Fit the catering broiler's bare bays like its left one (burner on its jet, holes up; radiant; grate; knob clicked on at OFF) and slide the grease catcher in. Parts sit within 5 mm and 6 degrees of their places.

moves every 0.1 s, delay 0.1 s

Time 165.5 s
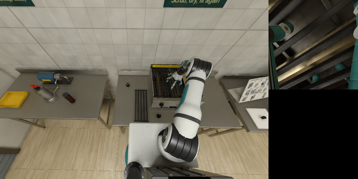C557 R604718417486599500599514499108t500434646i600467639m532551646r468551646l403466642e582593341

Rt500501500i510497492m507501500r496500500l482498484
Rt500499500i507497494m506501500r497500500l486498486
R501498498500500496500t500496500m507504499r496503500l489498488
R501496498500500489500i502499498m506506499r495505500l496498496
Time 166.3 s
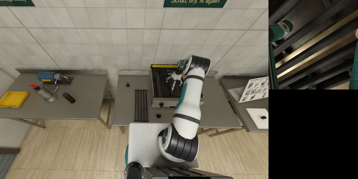C557 R605716416505600500600495500122t500433647i610464631m544555646r457555647l387464629e577587342

R500486498m498503500
R500484498t500499500m497499500r502499500
R500479499t500501500m496498501
R500470500r502498501
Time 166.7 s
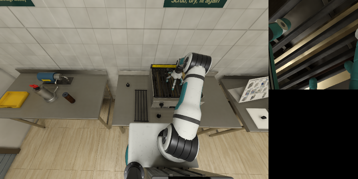C557 R605710416507600500600493500126t500430647i610464631m542558646r458558646l387463629e575582340

R500468499r501498500
R500472498m500499500
R500481498m500499500
hold
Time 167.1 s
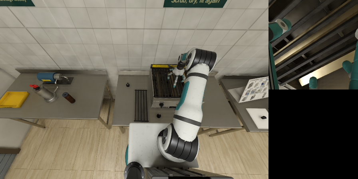C557 R605697416507600501600493500122t500431647i610464631m540556647r460555646l387463629e575575337

hold
hold
R500499499
hold
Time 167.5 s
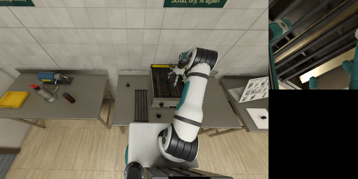C557 R605697416507600500600493500122t500431647i610464631m540556647r460555646l387463629e574575337

hold
R501499499
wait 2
R498499498
R487500497
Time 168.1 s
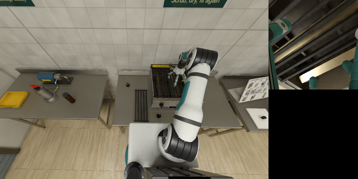C557 R605697416506600500600494500122t500431647i610464631m540556647r460555646l387463629e574575337

R472500495500500501500
R456501492
R445502490500500501500
R440503489
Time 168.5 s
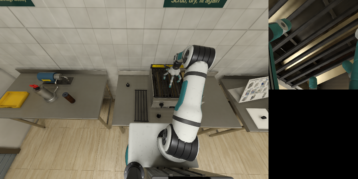C557 R587698413505600500600495500122t500431647i610464631m540556647r460555646l387463629e566570336

R439503489500500502500
R440503488
R440503488500500502500
R440503489500500502500
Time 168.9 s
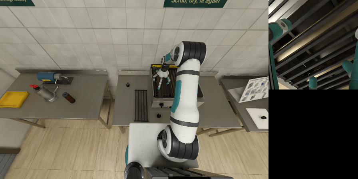C557 R561699408504600500600496500122t500431647i610464631m540556647r460555646l387463629e554565335

R440504489500501502500
R440503489500501502500
R441504489500500502500
R445514489500500502500
